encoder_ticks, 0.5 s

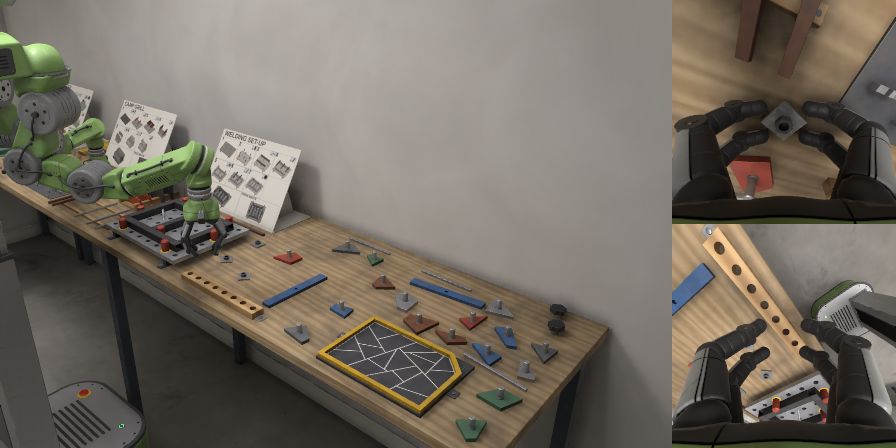R joints 59 -30 93 49 121 146 -82, 276 -522 154, 0 0 -100, -81 58 1, 37, tips 19 -27 147, 18 27 147, -18 26 146, -18 -26 146. L joints 33 25 28 36 34 -108 -70, 528 485 -3, 0 0 -100, -31 95 0, 33, tips 18 25 130, 18 -24 130, -18 -25 130, -18 25 130. Torso joints 792. Base. Camera -581 -1716 873, 69 59 -41, 65 -76 0
2719,1708,3103,2602,3430,3709,1118,37,19,-27,147,18,27,147,-18,26,146,-18,-26,146,2420,2334,2361,2459,2438,822,1247,33,18,25,130,18,-24,130,-18,-25,130,-18,25,130,792,0,0,2048

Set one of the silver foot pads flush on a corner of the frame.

2718,1708,3103,2602,3430,3709,1118,37,19,-26,146,18,26,146,-18,26,146,-18,-25,146,2419,2336,2357,2457,2436,826,1245,19,18,18,131,18,-16,131,-18,-17,131,-18,17,131,792,0,0,2048
